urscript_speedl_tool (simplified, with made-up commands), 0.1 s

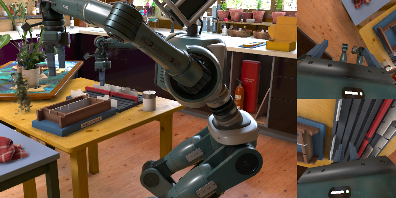R -241 451 1765, 0 100 0, 10 0 100, 18. L -293 234 1104, 0 100 0, 0 0 100, 110. Base. Camera 564, 0 29 96, 100 0 0

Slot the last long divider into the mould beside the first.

right: speedl(in_tool([-0.038, 0.155, 0.002, 0.01, -0.01, 0.73]), a=5)
right: rq_move(213)
left: speedl(in_tool([0.000, 0.000, 0.000, 0.00, 0.00, 0.00]), a=5)
left: rq_move(0)
set_base([0.000, 0.000, 0.00])
